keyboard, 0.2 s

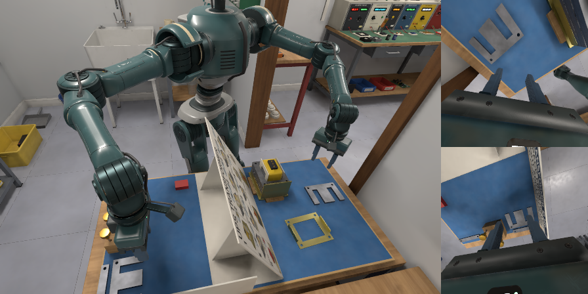R -148 499 240, 1 100 0, 14 0 -99, 50. L 399 589 603, 0 100 0, -75 0 66, 50. Base. Camera 693, 3 66 75, 100 -4 0

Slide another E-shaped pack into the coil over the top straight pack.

R> a27 f47 s7 q1
